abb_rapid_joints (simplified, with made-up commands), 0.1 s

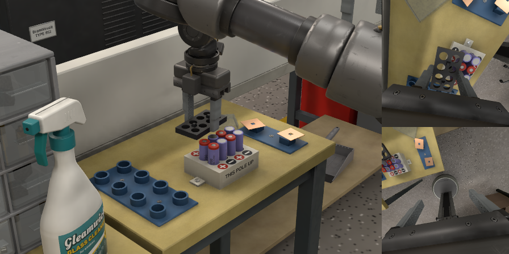R joints 156 9 -127 122 -34 44 -156, 376 -88 309, 0 0 -100, 0 -100 0, 110. L joints 108 22 -114 94 -72 14 81, 559 192 103, 1 1 -100, -98 -18 -1, 55. Torso joints 849. Camera -281 972 681, 66 -59 -46, -67 -74 -2
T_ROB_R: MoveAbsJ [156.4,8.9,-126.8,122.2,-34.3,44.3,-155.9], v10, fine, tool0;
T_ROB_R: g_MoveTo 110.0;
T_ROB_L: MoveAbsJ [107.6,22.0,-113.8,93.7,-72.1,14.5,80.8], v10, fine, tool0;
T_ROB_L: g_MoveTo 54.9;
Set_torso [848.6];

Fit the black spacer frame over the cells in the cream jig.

T_ROB_L: MoveAbsJ [107.7,23.5,-112.2,102.0,-72.4,12.9,82.5], v400, fine, tool0;
T_ROB_L: g_MoveTo 45.2;
